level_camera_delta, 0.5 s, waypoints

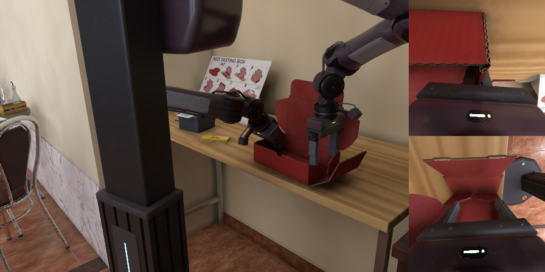R 320 405 921, 0 100 0, -78 0 -62, 84. L 222 446 1120, 47 79 40, -56 -9 83, 14. Base. Camera 481, -2 33 94, 100 6 0

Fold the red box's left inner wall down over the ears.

R500506499500500500499 L498501506492499493493 B500500500
